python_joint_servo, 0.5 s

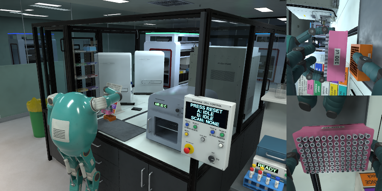R joints 91 22 -66 62 82 -93 -13, 535 7 151, 1 1 -100, 33 94 1, 119, tips 0 -68 146, 12 68 147, -12 67 147. L joints 10 24 -29 123 16 -27 10, 454 28 144, 78 -62 -10, -10 3 -99, 67, tips 0 43 146, 12 -41 147, -12 -41 146. Torso joints 486. Base. Camera -1442 -1201 938, 90 35 -26, 37 -93 1
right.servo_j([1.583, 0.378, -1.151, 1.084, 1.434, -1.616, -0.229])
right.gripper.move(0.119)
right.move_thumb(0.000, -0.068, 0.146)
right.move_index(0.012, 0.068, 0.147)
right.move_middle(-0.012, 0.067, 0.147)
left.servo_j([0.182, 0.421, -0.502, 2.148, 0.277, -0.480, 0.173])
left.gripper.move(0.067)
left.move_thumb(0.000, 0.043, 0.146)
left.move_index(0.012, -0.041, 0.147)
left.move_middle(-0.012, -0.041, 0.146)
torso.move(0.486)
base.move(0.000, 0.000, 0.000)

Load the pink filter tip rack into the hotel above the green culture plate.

right.servo_j([1.583, 0.378, -1.151, 1.082, 1.435, -1.616, -0.231])
right.gripper.move(0.104)
right.move_thumb(0.000, -0.047, 0.149)
right.move_index(0.012, 0.051, 0.150)
right.move_middle(-0.012, 0.050, 0.150)
left.servo_j([0.213, 0.432, -0.517, 2.108, 0.298, -0.454, 0.170])
left.move_index(0.012, -0.042, 0.147)
